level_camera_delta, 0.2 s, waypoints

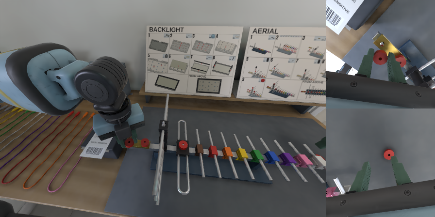R 565 338 192, 0 100 0, 100 0 -3, 41. L -108 304 186, 0 100 1, 90 -1 43, 27. Base. Camera 428, 0 67 75, 100 0 0

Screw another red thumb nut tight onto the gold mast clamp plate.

R518528493501506500500 L500500500500500500474 B500500500
